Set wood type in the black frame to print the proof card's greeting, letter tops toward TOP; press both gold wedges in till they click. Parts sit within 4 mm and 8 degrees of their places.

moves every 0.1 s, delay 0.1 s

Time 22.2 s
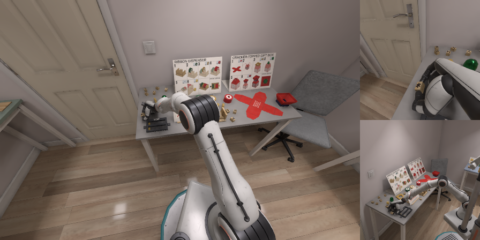C550 R427680403443580484477504597014t524542655i525591657m509564589r485561579l469559572e515568309

Rt500497500i500503500
Rt499496500i499505500m500498506r500497504l501498504
Ri499504500m500497510r501496505l500498504
Rm500498512r500497509l501497508
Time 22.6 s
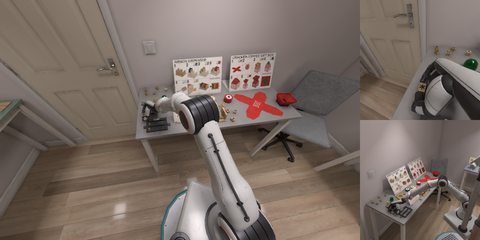C550 R427680403443580484477504597019t525539654i524594656m509564590r485560580l469559573e515568309

Rt500499500m500500509r500499505l500499505
Rm500501506r500500504
Rm500500504r500500503l501500502
Rl501500502
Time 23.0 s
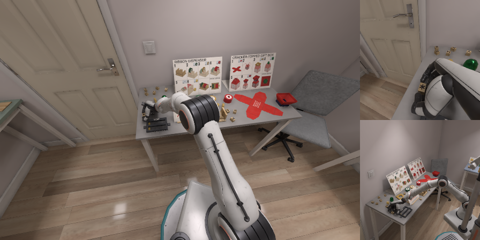C550 R427680403443580484477504597021t524537654i524597656m509562603r486557588l469556580e515568309

Rr500500503l501500502
Rr500500503l500500503
Rr500500503
R501497499
R501495499l501499501
R501492499
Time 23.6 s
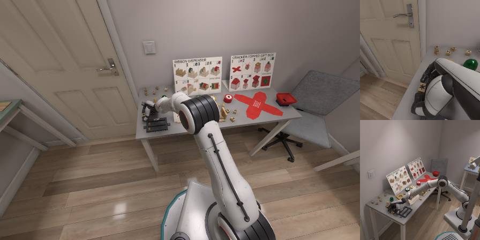C550 R427679403443581484477504597021t524537654i524597656m509561605r486557594l469556584e515567309

R500489498
R500484499
R499480499
R498478500501500498500
